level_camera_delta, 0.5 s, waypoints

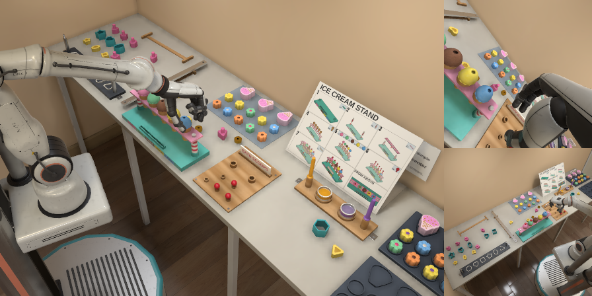R -115 975 1117, 22 96 -17, 67 -2 74, 52, tips 21 30 177, 33 104 178, 9 104 178, -14 57 94, -31 56 85. Base. Camera 1204, 0 70 71, 100 0 0

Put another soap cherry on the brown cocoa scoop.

R562542410499495501500t500499500r500501499l500500500 B500500500
